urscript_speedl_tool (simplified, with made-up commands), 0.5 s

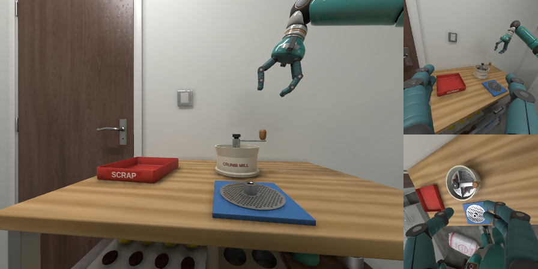R 233 -147 434, -31 94 14, 89 34 -31, 54, tips 0 -40 146, 12 31 147, -12 31 147. L -308 -177 145, 59 7 81, 81 -8 -58, 126, tips 0 75 145, 12 -74 147, -12 -74 147. Base. Head -25 0. Camera 142, 0 0 100, 100 0 0

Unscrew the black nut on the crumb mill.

right: speedl(in_tool([0.024, -0.049, 0.053, -0.23, 0.11, 1.80]), a=5)
right: rq_move(193)
right: set_thumb([0.000, 0.028, -0.004])
right: set_index([0.000, -0.017, -0.003])
right: set_middle([0.000, -0.017, -0.003])
left: speedl(in_tool([0.000, 0.000, 0.000, 0.00, 0.00, 0.00]), a=5)
left: rq_move(0)
left: set_thumb([0.000, 0.000, 0.000])
left: set_index([0.000, 0.000, 0.000])
left: set_middle([0.000, 0.000, 0.000])
set_base([0.000, 0.000, 0.000])
set_head([0.00, 0.00])
